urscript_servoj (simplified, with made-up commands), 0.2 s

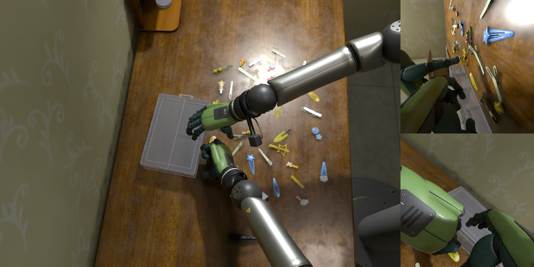R joints 62 -2 -79 42 43 -33 32, 706 100 815, 11 12 -99, 89 44 15, 96, tips 15 -13 123, 20 95 127, 5 107 127, -12 107 122, -29 105 102. L joints 59 35 -92 69 15 -8 -2, 700 169 792, 74 17 -65, -23 97 -1, 24, tips 16 -20 106, 17 -74 108, 6 -44 74, -10 -40 66, -21 -39 60. Camera 515 411 1777, 22 -29 -93, -90 -43 -7
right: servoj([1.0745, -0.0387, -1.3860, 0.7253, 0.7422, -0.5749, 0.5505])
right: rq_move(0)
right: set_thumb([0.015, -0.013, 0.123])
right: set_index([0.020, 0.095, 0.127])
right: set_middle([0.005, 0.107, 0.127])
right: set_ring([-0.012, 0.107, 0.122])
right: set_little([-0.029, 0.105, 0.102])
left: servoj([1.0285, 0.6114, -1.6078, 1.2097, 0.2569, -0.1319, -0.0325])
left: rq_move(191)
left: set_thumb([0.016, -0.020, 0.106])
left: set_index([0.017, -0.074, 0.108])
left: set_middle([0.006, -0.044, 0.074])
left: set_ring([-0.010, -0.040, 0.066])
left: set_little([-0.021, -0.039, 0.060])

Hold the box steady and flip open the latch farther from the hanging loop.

right: servoj([1.1204, -0.0248, -1.4345, 0.7481, 0.8530, -0.6493, 0.5331])
right: rq_move(32)
right: set_thumb([0.016, -0.012, 0.123])
right: set_index([0.020, 0.094, 0.127])
right: set_middle([0.005, 0.081, 0.128])
left: servoj([0.9952, 0.6429, -1.5674, 1.2838, 0.2284, -0.1763, -0.0367])
left: rq_move(190)
left: set_thumb([0.017, -0.019, 0.106])
left: set_ring([-0.010, -0.041, 0.066])
